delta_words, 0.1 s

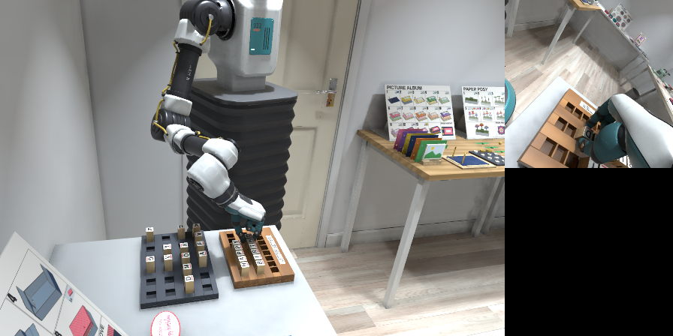R 30 550 781, 6 100 -4, 97 -5 25, 5, tips 15 33 125, 16 61 125, 7 45 62, -10 43 56, -22 42 51. Base. Camera 578, 3 41 91, 100 -7 0

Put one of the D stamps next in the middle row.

R left 1 close 5t501508498i501493498m500500500r500499500l500500500 B500500500
